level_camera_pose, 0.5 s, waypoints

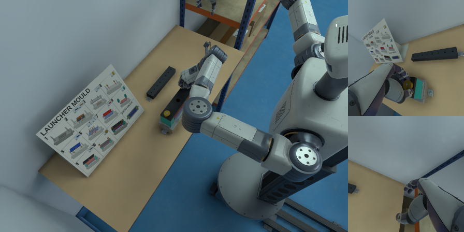R 156 722 1047, 0 100 0, -69 0 73, 67, tips 15 6 124, 24 88 125, 7 88 125, -10 40 66, -21 39 60. L 69 906 717, 0 100 0, 99 0 10, 20, tips 16 -29 124, 23 -65 126, 6 -63 125, -10 -41 57, -22 -41 51. Base. Camera 1045, 0 86 51, 100 0 0
R539680512500600500431500573067t500500500i500500500m500500500r500500500l500500500 L517726429500600500599500510020t500500500i500500500m500500500r500500500l500500500 B500500500

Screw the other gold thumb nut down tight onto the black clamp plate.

R539681512500600500431500573067 L517727429500600499595499470005t501471489i498516495m500514494r500499499
